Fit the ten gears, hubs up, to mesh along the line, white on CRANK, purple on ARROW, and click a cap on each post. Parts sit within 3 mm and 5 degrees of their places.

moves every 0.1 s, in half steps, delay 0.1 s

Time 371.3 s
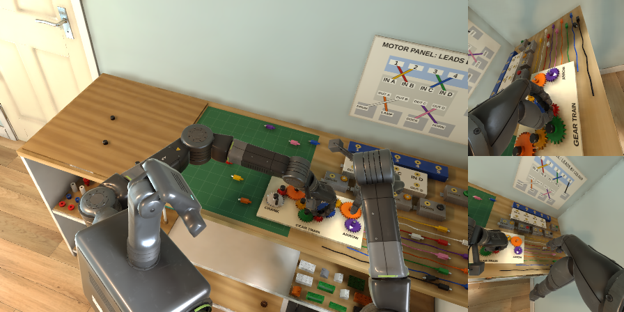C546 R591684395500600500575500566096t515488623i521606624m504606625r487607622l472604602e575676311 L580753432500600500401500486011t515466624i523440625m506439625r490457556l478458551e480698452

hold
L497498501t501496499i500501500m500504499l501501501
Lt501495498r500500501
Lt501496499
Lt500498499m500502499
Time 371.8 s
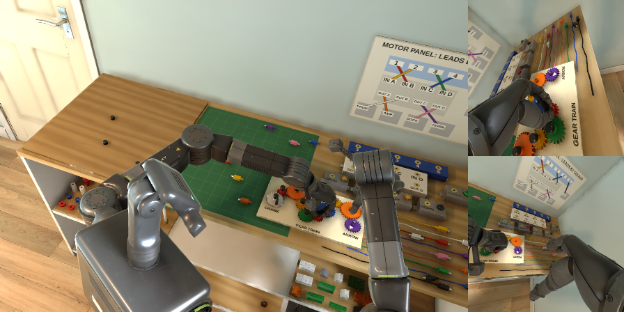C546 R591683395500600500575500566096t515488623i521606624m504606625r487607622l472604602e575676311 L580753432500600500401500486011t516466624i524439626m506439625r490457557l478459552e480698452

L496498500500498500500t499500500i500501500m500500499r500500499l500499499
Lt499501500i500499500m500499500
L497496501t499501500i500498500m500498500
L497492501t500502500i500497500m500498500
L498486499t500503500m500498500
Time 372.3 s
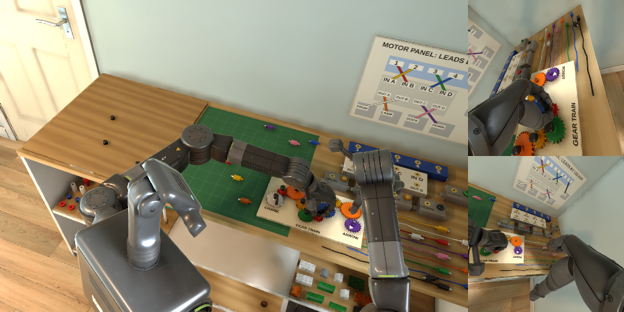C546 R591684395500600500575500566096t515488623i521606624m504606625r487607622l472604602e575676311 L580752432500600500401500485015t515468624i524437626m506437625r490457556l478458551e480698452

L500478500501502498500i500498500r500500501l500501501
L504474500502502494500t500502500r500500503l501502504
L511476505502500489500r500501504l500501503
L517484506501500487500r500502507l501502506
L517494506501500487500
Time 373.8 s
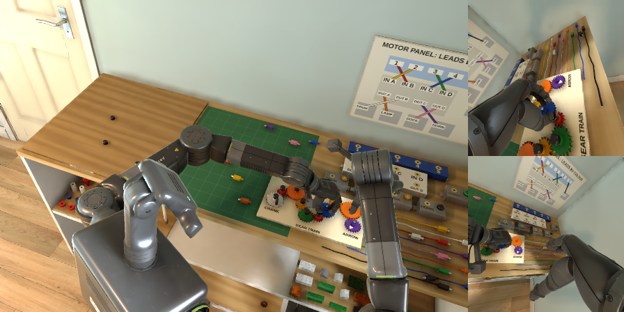C546 R590683394500600500575500566096t515488623i521606624m504606625r487607622l472604602e575676311 L585749433510599501401510486018t514468623i524436626m506435625r490460566l478461559e481699452

L499504502t501505502
L496492502501500503500
L491490499500500504500t501506502
L482492495499500509500
L473498495500500512500
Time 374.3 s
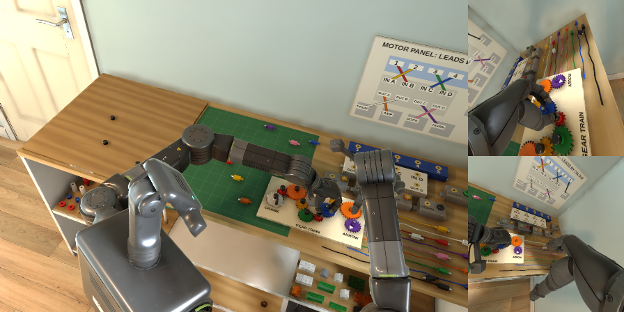C546 R591684395499600500575501566096t515488623i521606624m504606625r487607622l472604602e575676311 L584749433506600500401506486023t516474625i524436626m506435625r490460566l478461559e481697452

L476508497500500512500t500499500
L485520498t499497499e504502498
L494522498500500504500
L497514501
L497506501
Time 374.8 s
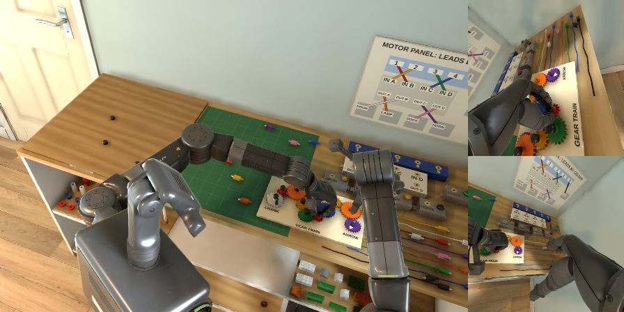C546 R591684395500600500575500566096t515488623i521606624m504606625r487607622l472604602e575676311 L581752433500600500401500486021t515471625i524436626m506435625r490460566l478461559e481697452

hold
hold
hold
Lt500496500i500504500m500503500
Lt500494500i500506500m500505500
Lm500505500
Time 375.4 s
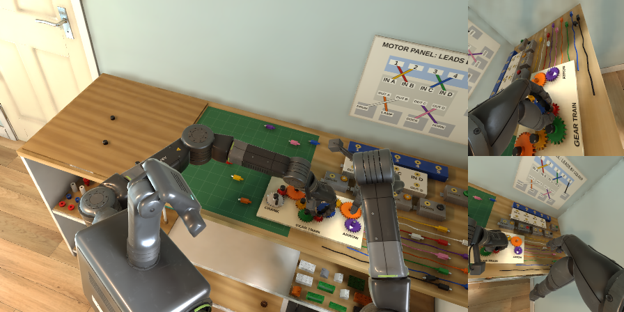C546 R591683395500600500575500566096t515488623i521606624m504606625r487607622l472604602e575676311 L581753433500600500401500486015t515468625i524439626m506438625r490460566l478461559e481698452

Lt500495499i500503499m500502499r500500499
Lt501494498i499503498m500501499r500500497l501500498
Lt501496498
Lt501494498i499505499m500503499r500500497l501500497
L498496499t501493498r500500497
L498494499r500500497l500500498
L498492499l500499498
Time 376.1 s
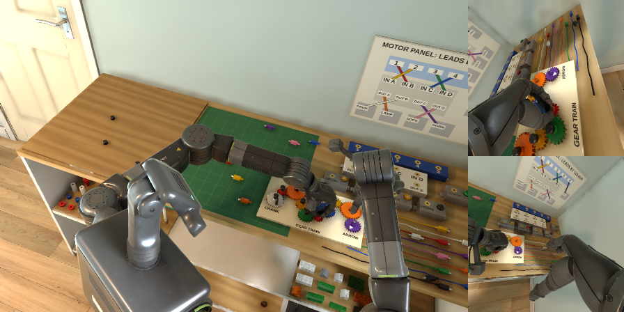C546 R591683395500600500575500566096t515488623i521606624m504606625r487607622l472604602e575676311 L581753433500600500401500486011t515467624i524440626m506441625r490460561l479461555e481698452

L497490501t501492498r500499498l500499498
L497490501r500499498l500499498
Lt501491498i499505498m500503499
Lt501490497i499506498r500499498l500499498
hold
Lt501491497
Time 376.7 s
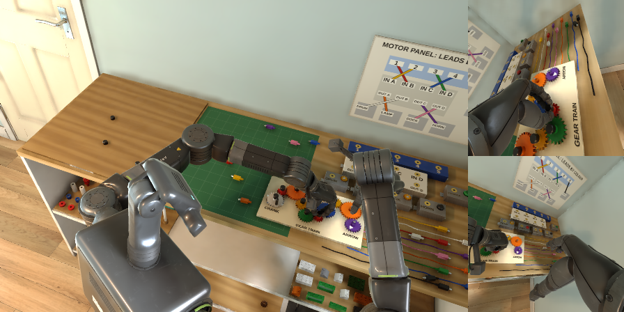C546 R591683395500600500575500566096t515488623i521606624m504606625r487607622l472604602e575676311 L581752433500600500401500486011t515466624i524440626m506441625r490459557l478459552e481698452

Lt500496499i499503499m500501500
Lt500501500i499500500m500500499r500500501l500500501
L498488499i500499500m500499500
L497484498t500501500i500498500m500498500
L496474500t500501500i500498500m500497500
L496458500t500504500i500495500m500495500r500501501l500501501
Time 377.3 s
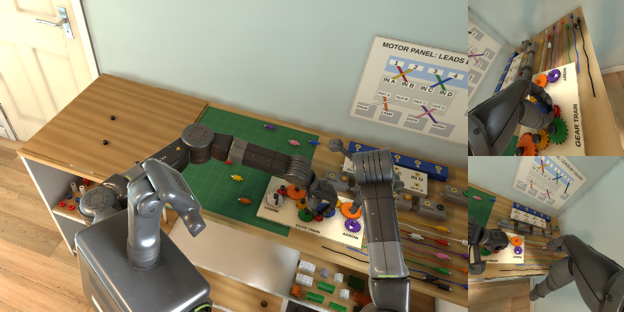C546 R591683395500600500575500566096t515488623i521606624m504606625r487607622l472604602e575676311 L581750432500600500401500486015t515469625i524438626m506439625r490459558l478459553e481696452

L480446513t500509500i500490500m500490501r500501504l501502503
L450450535t500509500i500490500m500490501r500501504l500501502
L419464558r500500504l500500502e425478559
L404480570r499499503l500500502e409486566
L399494571r500500502e405494561
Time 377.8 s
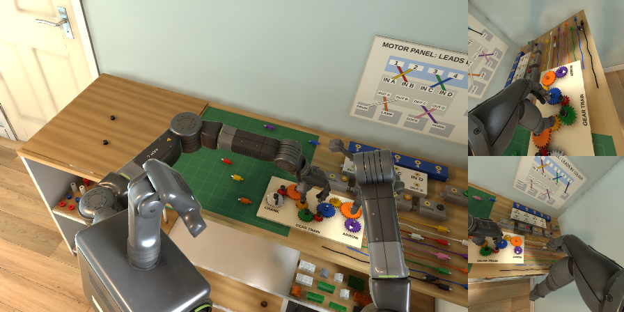C546 R591683395500600500575500566096t515488623i521606624m504606625r487607622l472604602e575676311 L568740442500600500401500486036t515478625i524427626m506427626r490460564l478460556e468691461

L399498571500496500500r500500502l500500502
L400498569500490500500l500500502
L400498569499484502500
L400498569499480502500e403502531
L400498569500478500500l501500501e402500524
